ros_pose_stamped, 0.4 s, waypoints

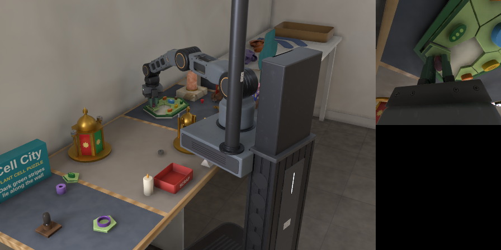R 680 -78 842, 0 0 -100, -39 -92 0, 17. Base. Camera -849 1144 1693, 64 -62 -45, -69 -72 0
pose: {position: {x: 0.6804, y: -0.0778, z: 0.8421}, orientation: {x: -0.980, y: 0.199, z: 0.000, w: 0.001}}
gripper: {position: 0.0166}
base: {forward: 0.0000, left: 0.0000, turn_left: 0.000}

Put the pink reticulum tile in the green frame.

pose: {position: {x: 0.6833, y: -0.0760, z: 0.8339}, orientation: {x: -0.980, y: 0.199, z: 0.000, w: 0.001}}
gripper: {position: 0.0000}
base: {forward: -0.0001, left: 0.0000, turn_left: 0.000}
